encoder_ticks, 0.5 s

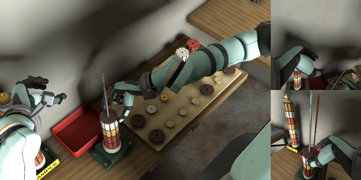R joints 48 33 -60 112 36 -66 115, 454 49 176, 0 63 -77, 100 3 3, 29, tips 13 11 105, 13 67 106, 5 37 53. L joints 27 45 4 126 91 -85 91, 470 182 380, 8 -82 -57, -100 -9 -1, 40, tips 13 -13 104, 18 -65 105, 4 -66 105. Torso joints 267. Base. Camera 32 378 949, 44 -43 -79, -71 -70 -2
2592,2423,1363,3318,2457,1301,3359,29,13,11,105,13,67,106,5,37,53,2359,2555,2097,3484,3085,1076,3080,40,13,-13,104,18,-65,105,4,-66,105,267,0,0,2048

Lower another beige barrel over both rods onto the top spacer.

2525,2634,1378,3383,2464,1471,3285,36,12,6,105,13,71,106,5,37,61,2359,2556,2097,3485,3086,1075,3081,40,12,-13,104,18,-65,105,4,-66,105,267,0,0,2048
